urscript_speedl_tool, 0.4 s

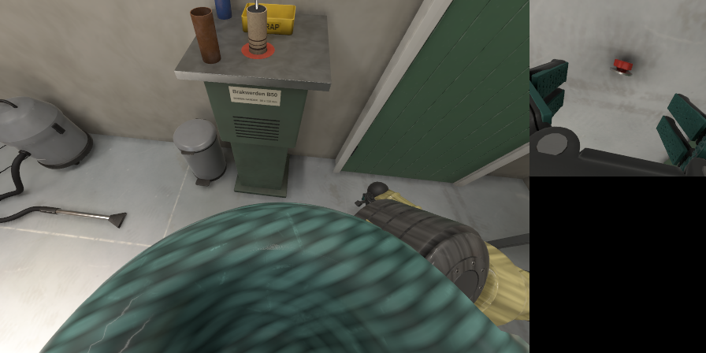R 575 1019 369, 24 97 -4, 16 0 99, 112. Base. Head -23 60. Camera 1199, 0 87 50, 100 0 0

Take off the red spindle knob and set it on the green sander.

speedl(in_tool([0.020, 0.000, 0.083, 0.00, 0.00, 0.00]), a=5)
rq_move(0)
set_base([0.000, 0.000, 0.000])
set_head([0.00, 0.00])
